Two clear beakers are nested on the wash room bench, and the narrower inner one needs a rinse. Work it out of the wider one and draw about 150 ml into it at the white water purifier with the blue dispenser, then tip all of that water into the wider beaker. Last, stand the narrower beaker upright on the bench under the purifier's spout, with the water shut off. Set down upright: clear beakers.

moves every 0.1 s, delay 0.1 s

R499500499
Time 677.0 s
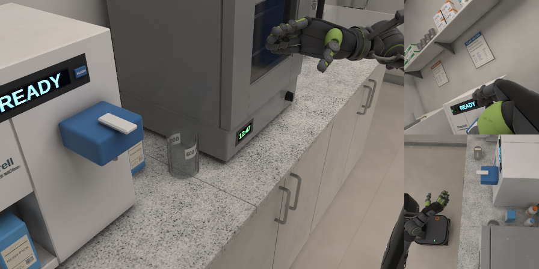C533 R542562412437517424424464554084t516498613i525600610m507602614r489602610l471598591e650608456

R499500499i499500500m500499500
Ri497500500m499483499r499492502l500498501
Ri495500500m499459487r498467499l501481506
Ri494500499m499452466r499446480l502457498
Ri495500499m500467462r500454457l503450477
Ri498501500m501487469r501477456l503466463
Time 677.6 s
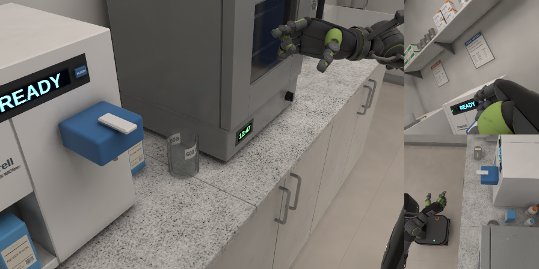C533 R542562412437517424424464554062t516498613i519600609m505553586r487549593l473557590e650608456

Ri498501500m501497488r501497471l501487469
Ri499500500m501498495
Rm500499497l500500495
R496505504503501498500t500506500i499494502
R490514511506503495500t500512500i499491502
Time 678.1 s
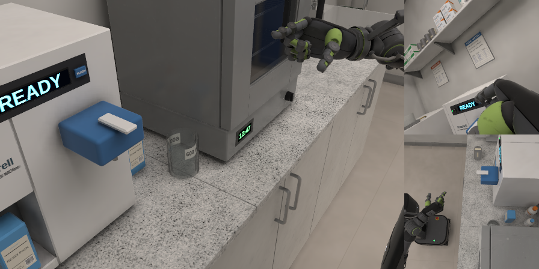C533 R542562412437519424424464554058t516499613i517597610m506550571r488546564l474544559e650608456

R482523520510504492500i499488503
R477530524513505489500t500511500i500490502
R474533526514506488500t500511500i500492502
R473535526515507488500t500510500i501491501
R473534525515506488500t500509500i501489501
